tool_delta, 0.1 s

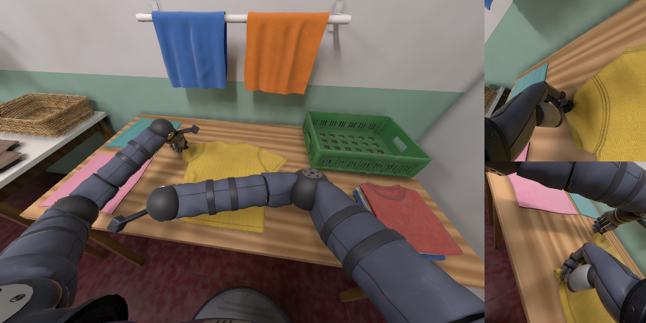R -226 489 264, -1 100 2, -51 -3 86, 0, tips 15 46 121, 18 59 125, 5 54 124, -12 52 122, -27 54 109. L -273 491 565, -1 100 4, 21 4 -98, 0, tips 16 -61 114, 25 -46 121, 4 -53 122, -12 -54 122, -28 -56 109. Base. Head 8 45. Camera 503, 0 71 71, 100 0 0

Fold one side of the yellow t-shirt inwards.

R500500503501500500500t505528483i502477490m500492496r500500500l500500500 L500500504499500500500t503489493i494508496m500506497r500501500l501502500 B500500500
